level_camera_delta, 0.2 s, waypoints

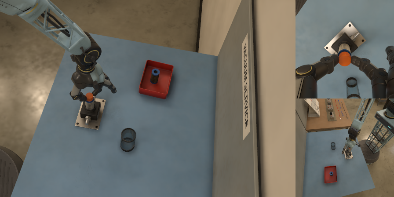R -119 1116 723, 0 100 1, 82 -1 58, 24, tips 0 -25 175, 30 100 175, 0 22 178, -30 95 176. Camera 2078, 8 84 54, 99 -10 0

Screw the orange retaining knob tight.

R500501499500554500485t500513495i500500500m500479492r500500500
